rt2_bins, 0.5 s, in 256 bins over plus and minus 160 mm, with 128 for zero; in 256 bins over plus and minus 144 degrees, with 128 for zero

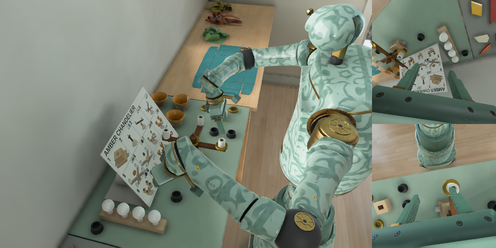R 386 -43 201, -28 -1 -96, -6 100 1, 65. L 481 366 325, 35 -33 -88, 68 73 -1, 62. Base. Camera 247 920 1047, 22 -72 -66, -96 -27 -3

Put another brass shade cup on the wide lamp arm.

0 129 24 91 128 123 100 104 128 128 128 128 128 128 110 128 128 128
